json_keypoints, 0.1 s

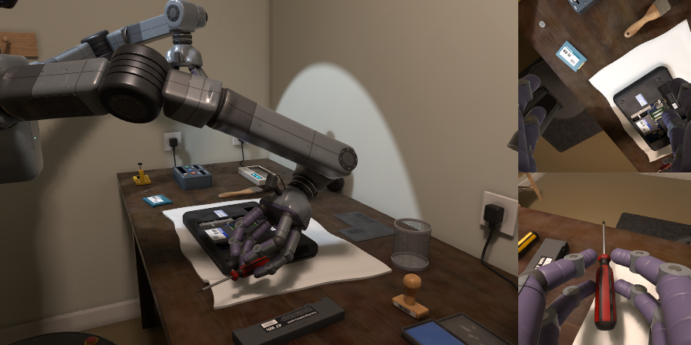R 523 -520 831, -77 -29 -57, -35 94 -1, 15, tips 22 -17 176, 22 17 176, -22 21 177, -22 -21 177. L 550 80 1093, 0 1 -100, 82 -58 0, 151, tips 22 88 176, 22 -88 176, -22 -88 176, -22 88 176. Camera 264 -1191 1194, 38 89 -25, 92 -39 -1
{"right": {"points": [614.4, -485.1, 900.0, 528.8, -536.4, 831.2, 516.4, -503.6, 831.0], "thumb": [22.1, -17.2, 175.9], "index": [22.1, 17.1, 175.9], "middle": [-22.1, 20.9, 177.0], "ring": [-22.1, -20.6, 176.9]}, "left": {"points": [549.9, 79.6, 1212.6, 620.0, 31.0, 1092.4, 479.9, 129.5, 1092.8], "thumb": [22.1, 87.6, 175.9], "index": [22.1, -87.6, 175.9], "middle": [-22.1, -87.6, 175.9], "ring": [-22.1, 87.7, 175.9]}}

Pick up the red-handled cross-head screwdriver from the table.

{"right": {"points": [612.6, -480.9, 906.3, 527.5, -529.3, 835.7, 517.6, -504.9, 835.8], "thumb": [22.1, -12.1, 173.9], "index": [22.1, 10.1, 172.9], "middle": [-22.1, 9.9, 173.0], "ring": [-22.1, -9.6, 172.9]}, "left": {"points": [549.8, 79.8, 1212.8, 619.9, 31.1, 1092.5, 479.8, 129.7, 1093.0]}}
